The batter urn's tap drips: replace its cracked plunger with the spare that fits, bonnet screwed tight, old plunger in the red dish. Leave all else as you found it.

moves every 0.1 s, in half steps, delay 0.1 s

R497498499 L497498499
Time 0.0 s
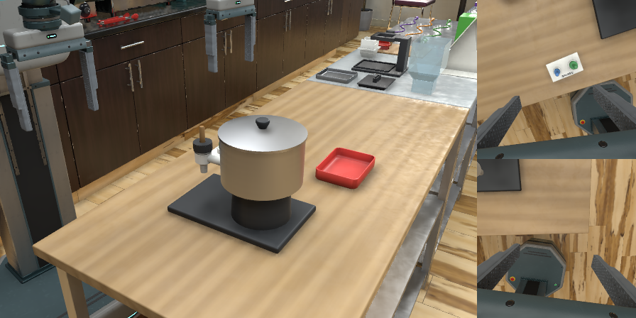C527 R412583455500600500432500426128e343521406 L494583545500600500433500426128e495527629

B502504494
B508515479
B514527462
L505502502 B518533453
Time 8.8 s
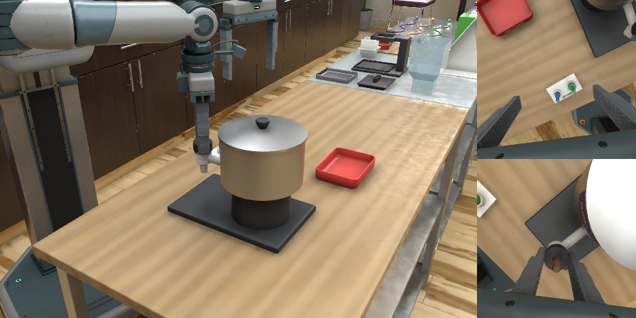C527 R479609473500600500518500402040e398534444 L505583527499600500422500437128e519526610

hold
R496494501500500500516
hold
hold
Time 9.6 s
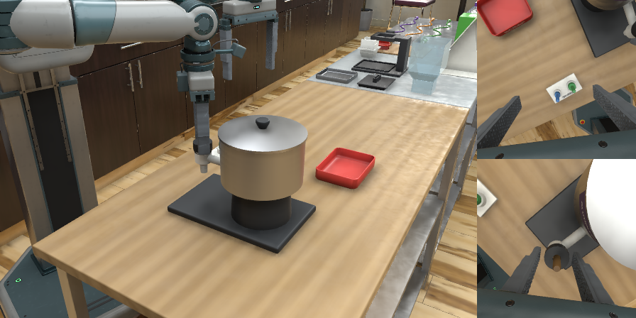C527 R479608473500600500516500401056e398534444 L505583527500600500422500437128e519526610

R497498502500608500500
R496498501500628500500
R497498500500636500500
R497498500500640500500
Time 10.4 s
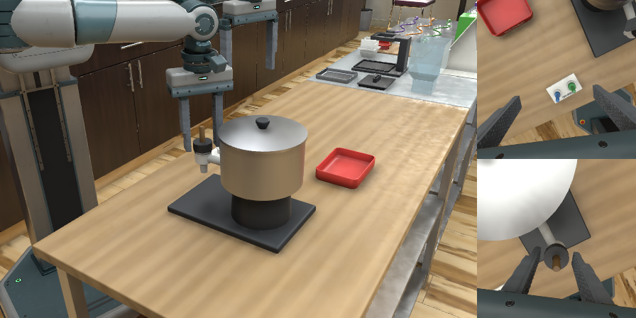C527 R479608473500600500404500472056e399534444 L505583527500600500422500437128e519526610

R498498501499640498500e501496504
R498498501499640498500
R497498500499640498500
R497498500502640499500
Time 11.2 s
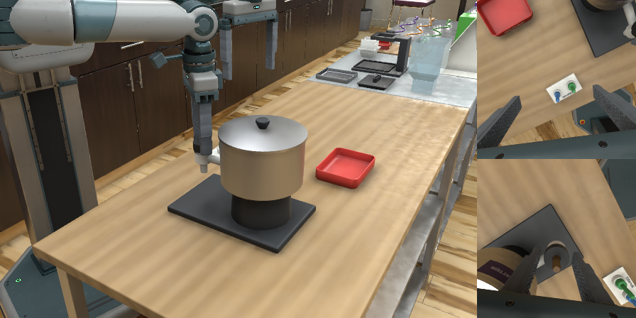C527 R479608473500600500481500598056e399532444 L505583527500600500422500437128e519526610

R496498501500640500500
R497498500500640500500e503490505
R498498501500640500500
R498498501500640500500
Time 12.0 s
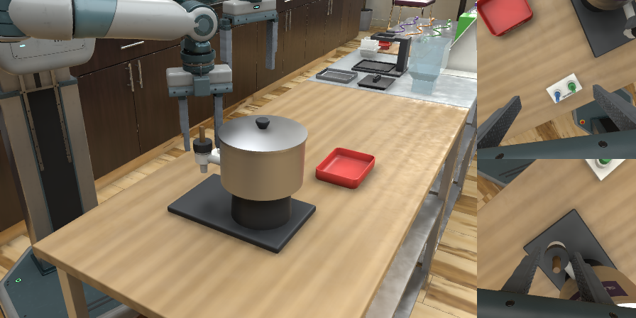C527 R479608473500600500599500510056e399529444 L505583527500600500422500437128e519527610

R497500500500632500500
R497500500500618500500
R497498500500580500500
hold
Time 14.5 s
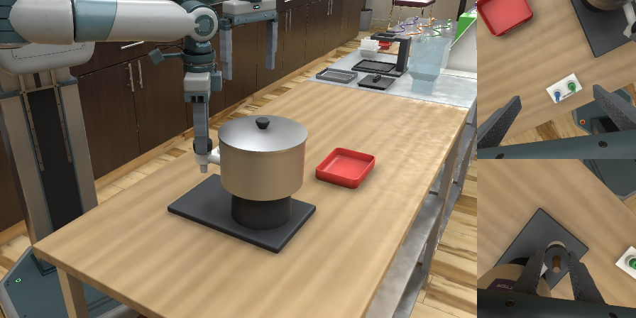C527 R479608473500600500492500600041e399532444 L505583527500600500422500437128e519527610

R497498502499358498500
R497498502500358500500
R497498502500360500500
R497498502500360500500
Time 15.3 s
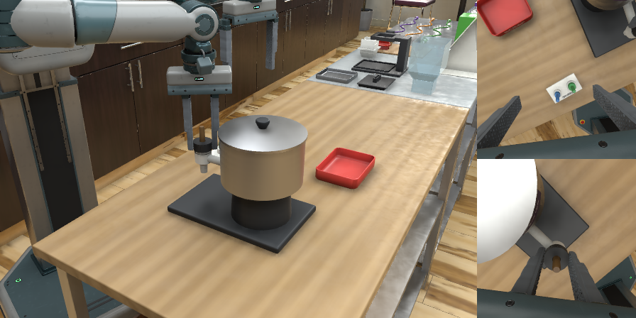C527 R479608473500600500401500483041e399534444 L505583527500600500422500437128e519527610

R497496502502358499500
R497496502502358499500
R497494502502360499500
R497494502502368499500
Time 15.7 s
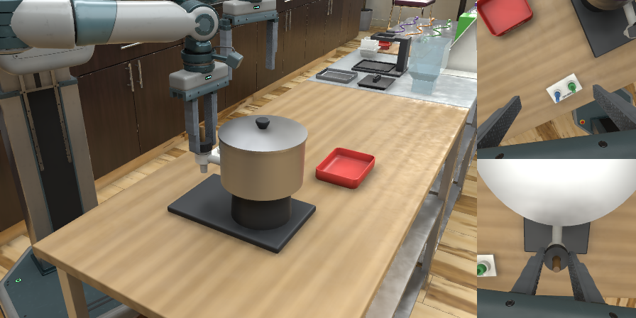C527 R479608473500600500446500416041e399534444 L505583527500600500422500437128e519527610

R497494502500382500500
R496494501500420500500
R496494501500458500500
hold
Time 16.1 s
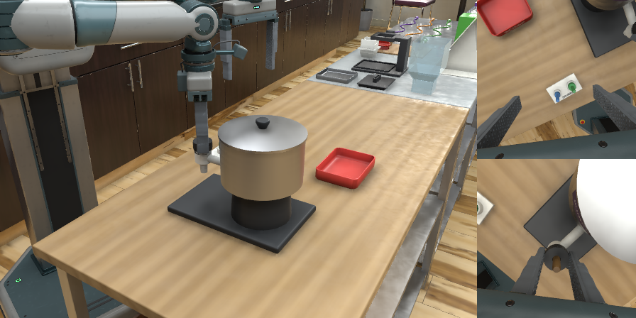C527 R479608473500600500513500401041e399534444 L505583527500600500422500437128e519527610

hold
hold
hold
R496494501500500500515
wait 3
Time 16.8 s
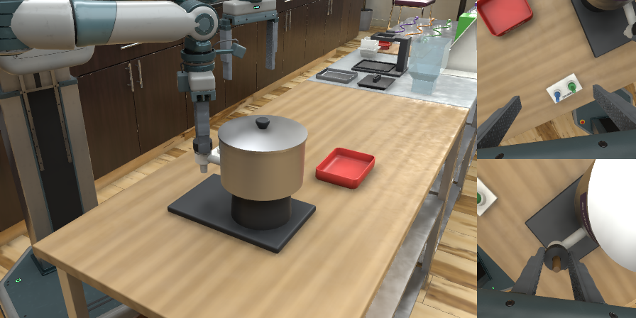C527 R479608473500600500519499402041e398534444 L505583527500600500422500437128e519527610

hold
hold
R498500501500520500500
R498500501500558500500
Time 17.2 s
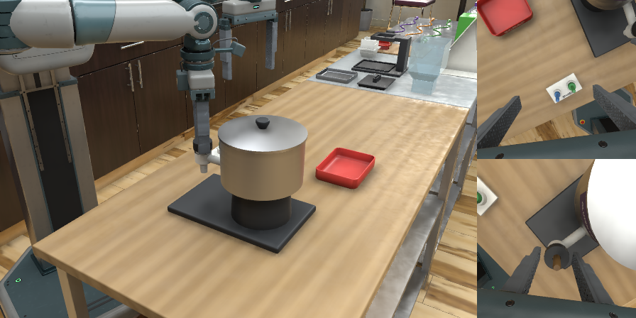C527 R479607473500600500519499402056e398534444 L505583527500600500422500437128e519527610

R497498502500596500500e503496505
R496498501502620499500
R496498501502632499500
R497498500502638499500
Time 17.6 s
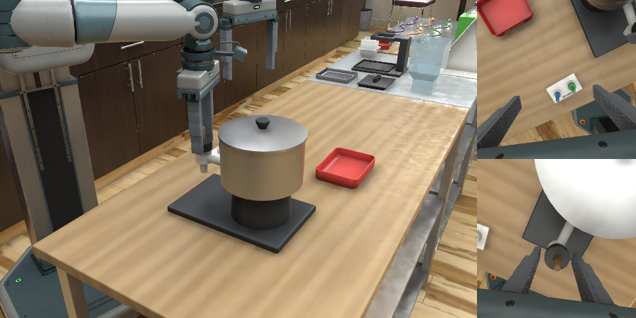C527 R479608473500600500465500406056e399533444 L505583527500600500422500437128e519527610

R498498501500640500500
R498498501500640500500
R497498502500640500500
R496498501500640500500
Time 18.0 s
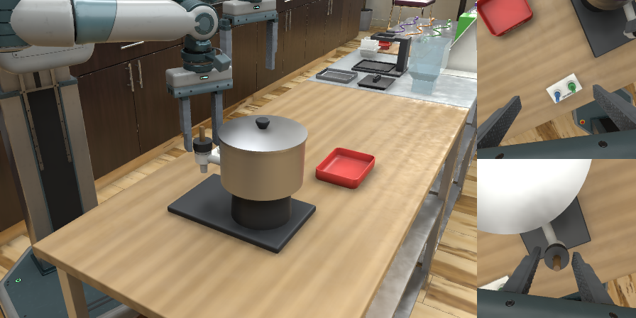C527 R479608473500600500407500463056e399533444 L505583527500600500422500437128e519527610

R497498500500640500500
R497498500500640500500
R497498500500640500500
R497498500499640498500
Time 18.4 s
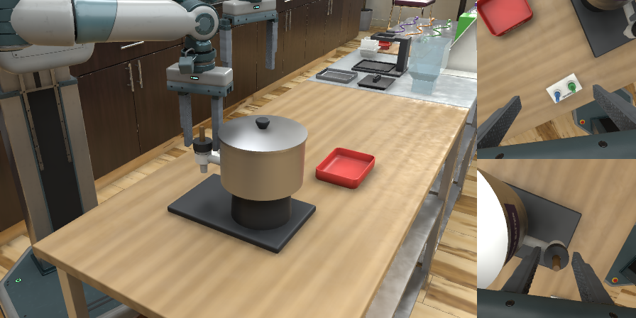C527 R479608473500600500410500543056e399533444 L505583527500600500422500437128e519527610

R497498500499640498500
R496498501499640498500
R496498501500640500500e502494503
R496498501500640500500
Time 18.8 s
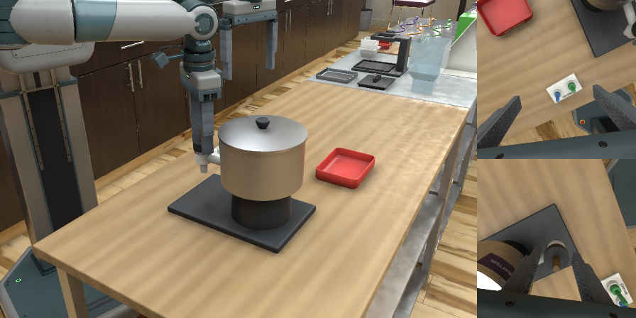C527 R479608473500600500471500596056e399532444 L505583527500600500422500437128e519527610

R497498500500640500500
R498500501500640500500
R498498501500640500500
R498498501500640500500
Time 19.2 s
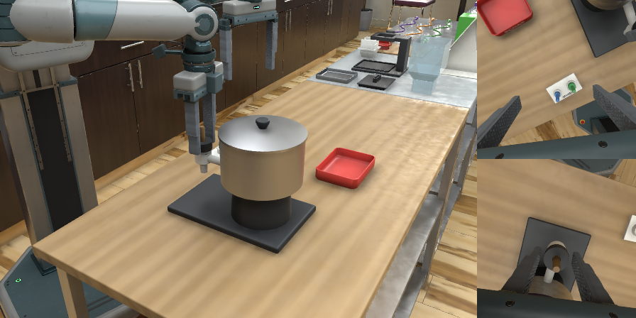C527 R479608473500600500551500586056e399531445 L505583527499600500422500437128e519526610

R496498501499640498500
R496498501499640498500
R496498501500640500500
R497498500500640500500e505490507
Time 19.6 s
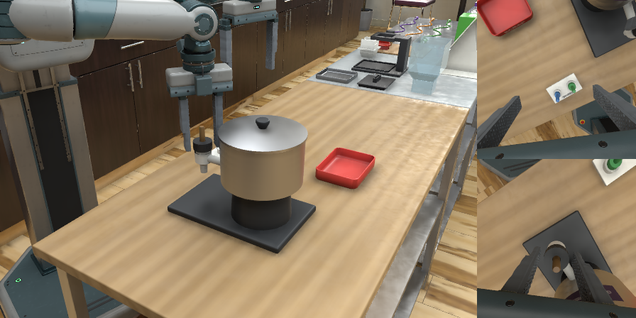C527 R479608473500600500598500521056e399530444 L505583527500600500422500437128e519526610

R497500500500636500500
R497498500500630500500
R497498502500602500500
R496498501500560500500
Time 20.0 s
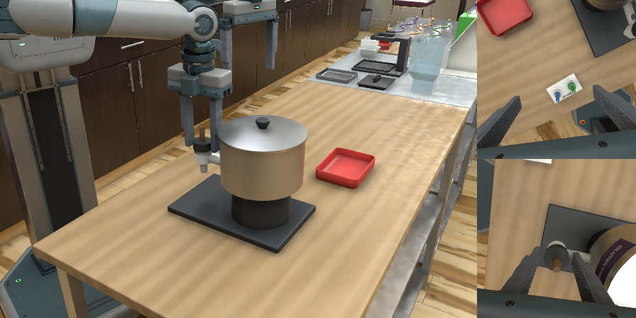C527 R479608473500600500583500445056e399528445 L505583527500600500422500437128e519526610

R496498501500526500500
hold
R497498500500502500460
R498498501500500500460
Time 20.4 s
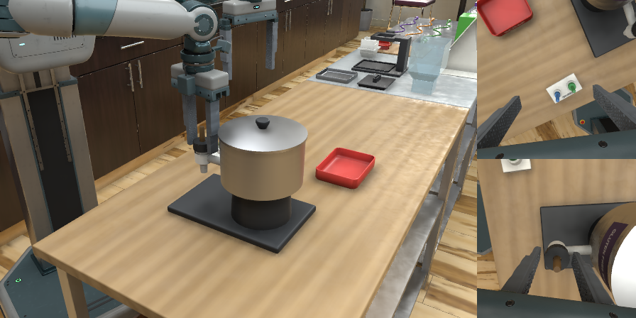C527 R479608473500600500572500430056e399528445 L505583527500600500422500437128e519526610

R498498501500498500460
R497498502500498500490
R497498502500478500490
R497498502500444500490
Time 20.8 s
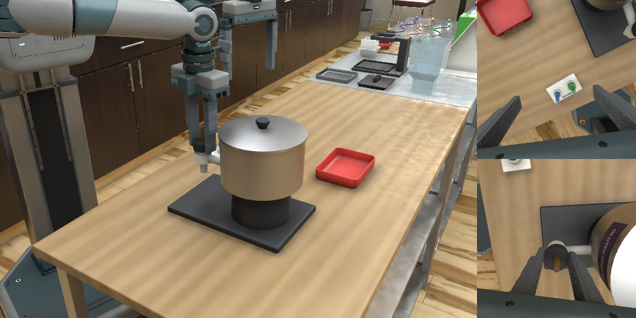C527 R479608473500600500572500431041e399528445 L505583527500600500422500437128e519526610

R497498502500406500500
R497498502500380500500
R497498502500366500500
R497498502500360500500
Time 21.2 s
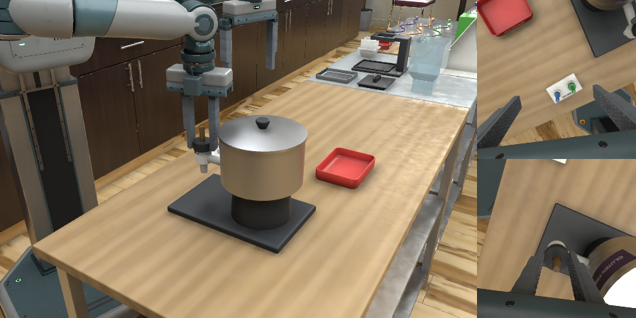C527 R479608473500600500598500478041e399529445 L505583527500600500422500437128e519526610

R497498502500358500500
R497498502500358500500
R497498502500358500500
R497498502500358500500
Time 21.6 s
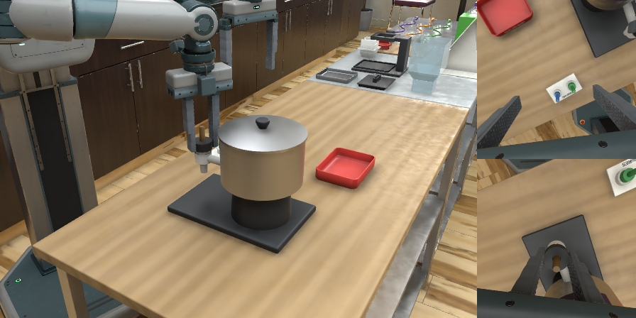C527 R479608473500600500582500557041e399530445 L505583527500600500422500437128e519526610

R497498502500358500500
R497498502500358500500
R497498502500360500500
R496498501500360500500
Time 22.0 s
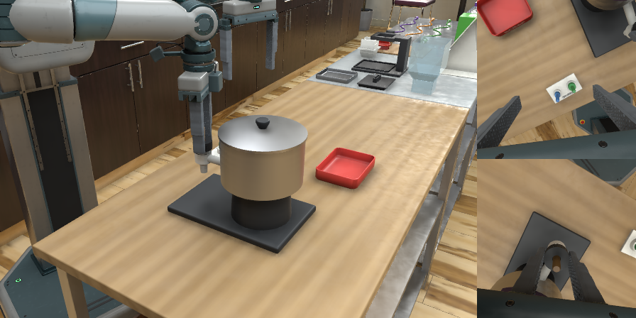C527 R479608473500600500513500599041e399531444 L505583527500600500422500437128e519526610

R496498501500360500500
R496498501500360500500
R496498501500360500500
R496498501500360500500
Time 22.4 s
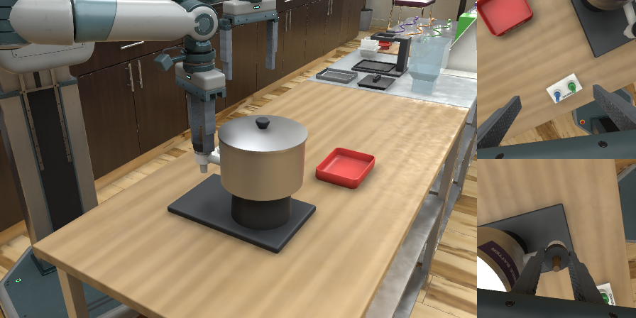C527 R479608473500600500436500577041e399532444 L505583527500600500422500437128e519526610

R496498501500360500500
R496498501500360500500
R496498501500360500500
R496498501500360500500
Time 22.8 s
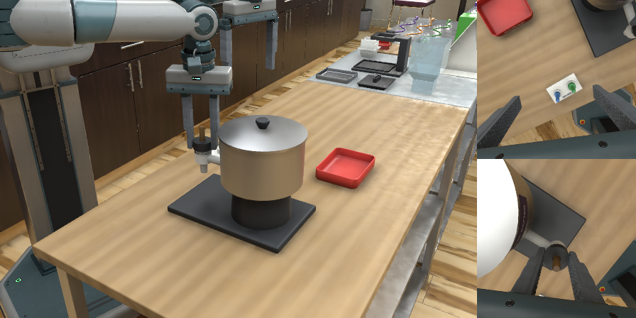C527 R479608473500600500400500504041e399533444 L505583527500600500422500437128e519526610

R496496501500360500500
R496496501500358500500
R497496502500358500500
R497494502500360500500
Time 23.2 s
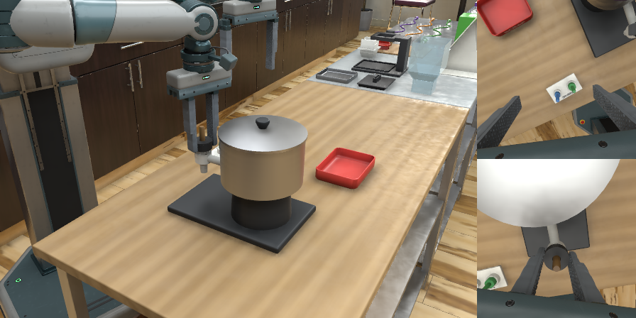C527 R479608473500600500430500429041e398533444 L505583527499600500422500437128e519526610

R497494502500364500500
R497494502500372500500
R497492502500398500500
R497494502500440500500
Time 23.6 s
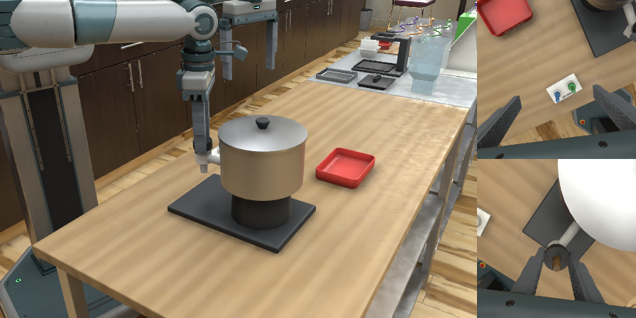C527 R479608473500600500500500400041e398534444 L505583527500600500422500437128e519526610

hold
hold
hold
hold
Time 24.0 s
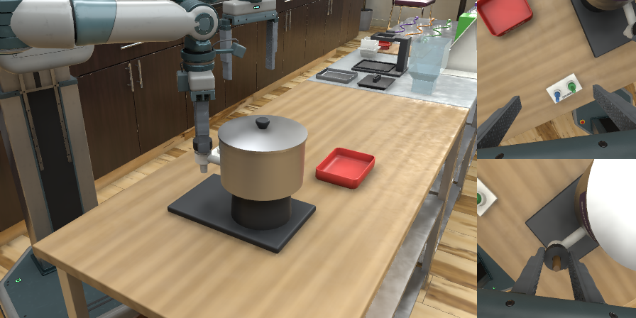C527 R479608473500600500518500402041e399534444 L505583527500600500422500437128e519526610

R497494502500500500515
hold
hold
hold
R496498498500520500500
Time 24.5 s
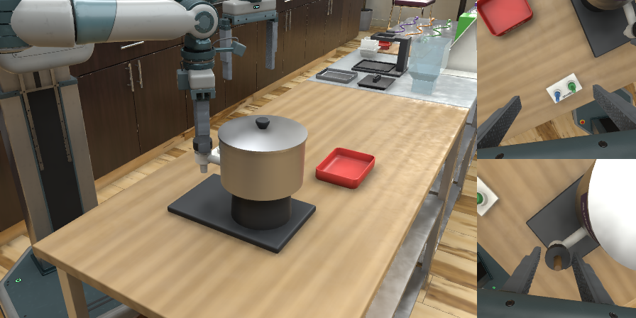C527 R479607473500600500519500402056e399534444 L505583527500600500422500437128e519526610

R496498498500556500500
R497498500500594500500
R497498500500620500500
R498498501500634500500
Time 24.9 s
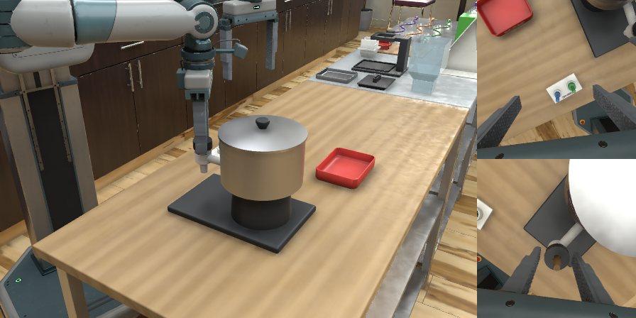C527 R479607473500600500492500400056e399534444 L505583527500600500422500437128e519526610

R497498500500638500500
R496498501500640500500
R496498501499640498500
R496498501499640498500
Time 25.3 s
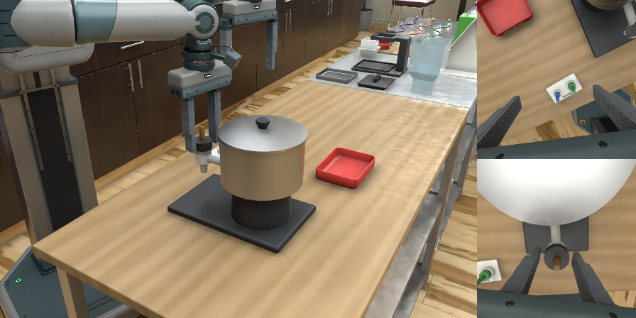C527 R479607473499600500423500436056e399533444 L505583527500600500422500437128e519526610

R498498501499640498500
R498498501502640499500e502496503
R498498501502640499500
R497498500500640500500
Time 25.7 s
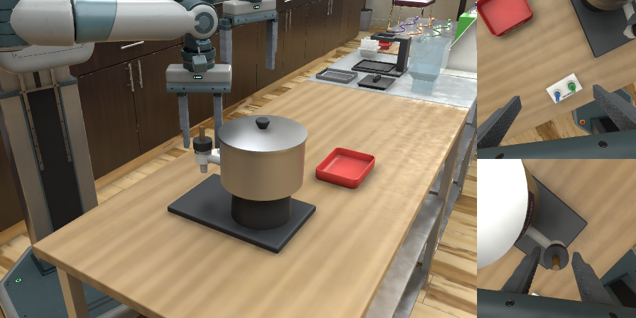C527 R479607473500600500401500514056e399533444 L505583527500600500422500437128e519526610

R497500500500640500500
R497498500500640500500
R496498501500640500500
R496498501500640500500
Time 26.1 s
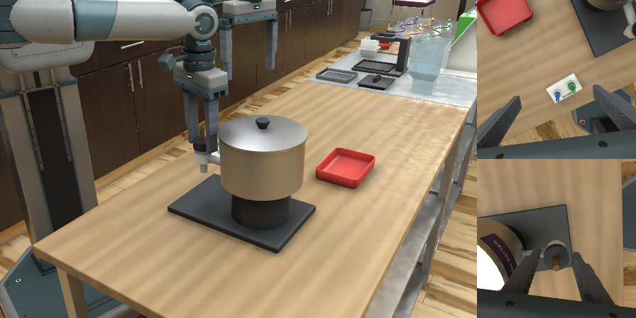C527 R479608473500600500443500582056e399532444 L505583527500600500422500437128e519526610

R496498501500640500500
R497498500499640498500
R498498501500640500500
R498498501500640500500
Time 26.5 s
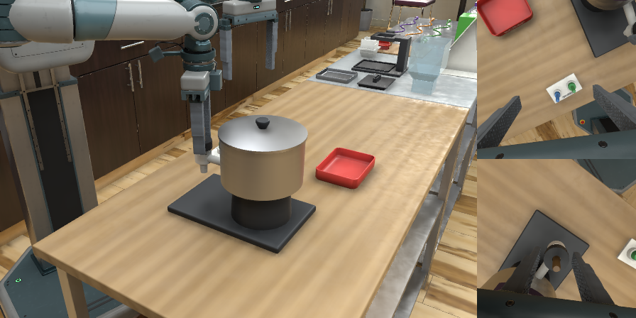C527 R479608473500600500522500597056e399531444 L505583527500600500422500437128e519526610

R497498502500640500500
R496498501500640500500
R496500501500640500500
R497500500500640500500
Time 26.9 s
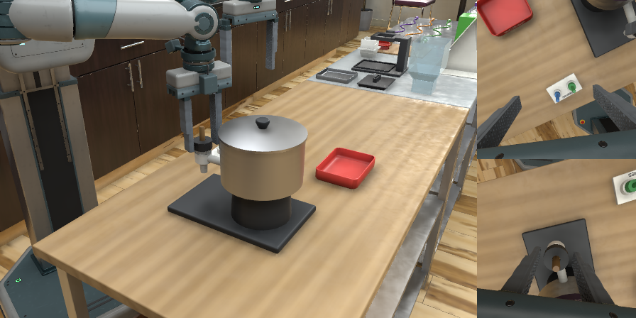C527 R479608473500600500587500549056e399530444 L505583527500600500422500437128e519526610

R497500500500640500500e507492507
R497498500500636500500
R497496500500628500500
R497496502500602500500
